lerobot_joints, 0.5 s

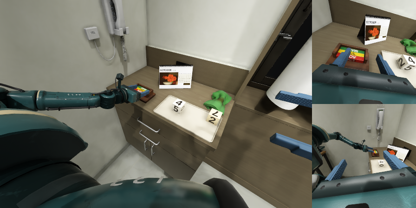R joints 20 31 8 131 -72 75 -39, 357 -120 279, 16 98 -7, 97 -14 18, 110. L joints 44 81 -70 116 -19 -26 -81, 533 345 82, 94 -16 -30, -17 -99 0, 77. Torso joints 361. Base. Head 27 43. Camera 104 38 455, 66 33 -68, 45 -89 0
{"right_j1.pos": 19.5, "right_j2.pos": 30.6, "right_j3.pos": 7.7, "right_j4.pos": 130.7, "right_j5.pos": -71.9, "right_j6.pos": 74.8, "right_j7.pos": -38.7, "right_grip.pos": 100, "left_j1.pos": 44.1, "left_j2.pos": 80.8, "left_j3.pos": -70.2, "left_j4.pos": 115.9, "left_j5.pos": -18.6, "left_j6.pos": -26.0, "left_j7.pos": -80.7, "left_grip.pos": 70, "t1.pos": 361.0, "forward.pos": 0.0, "left.pos": 0.0, "turn_left.pos": 0.0, "pan.pos": 26.8, "tilt.pos": 42.7}

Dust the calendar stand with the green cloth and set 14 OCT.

{"right_j1.pos": 19.5, "right_j2.pos": 30.6, "right_j3.pos": 7.7, "right_j4.pos": 130.7, "right_j5.pos": -71.8, "right_j6.pos": 74.8, "right_j7.pos": -38.7, "right_grip.pos": 100, "left_j1.pos": 69.4, "left_j2.pos": 68.9, "left_j3.pos": -81.8, "left_j4.pos": 116.5, "left_j5.pos": 39.9, "left_j6.pos": -48.1, "left_j7.pos": -125.7, "left_grip.pos": 70, "t1.pos": 360.9, "forward.pos": 0.0, "left.pos": 0.0, "turn_left.pos": 0.0, "pan.pos": 26.7, "tilt.pos": 42.5}
